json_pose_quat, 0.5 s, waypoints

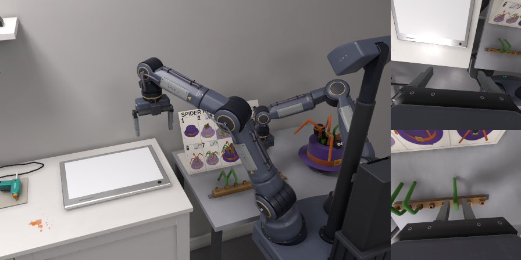R 439 25 105, -6 0 -100, -3 -100 0, 29. L 380 521 402, 0 0 -100, 0 -100 0, 110. Base. Camera -728 816 1048, 80 -33 -50, -38 -93 0
{"right": {"position": [0.439, 0.025, 0.105], "rotation": [0.002, 1.000, -0.013, -0.028], "gripper": 0.029}, "left": {"position": [0.380, 0.521, 0.402], "rotation": [0.000, 1.000, 0.000, -0.001], "gripper": 0.110}, "base": [0.000, 0.000, 0.000]}

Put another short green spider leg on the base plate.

{"right": {"position": [0.437, 0.025, 0.080], "rotation": [-0.002, 0.999, -0.013, -0.030], "gripper": 0.000}, "left": {"position": [0.381, 0.521, 0.402]}}
